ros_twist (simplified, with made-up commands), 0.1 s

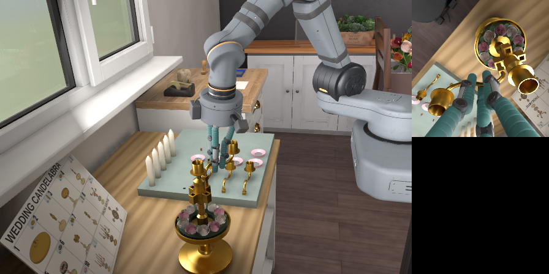R 492 125 266, 13 -8 -99, 4 100 -7, 14. Camera 263 933 746, 27 -86 -43, -96 -27 -7

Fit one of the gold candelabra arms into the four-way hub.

twist: {linear: {x: 0.001, y: 0.001, z: -0.024}, angular: {x: 0.00, y: 0.00, z: 0.00}}
gripper: {position: 0.006}
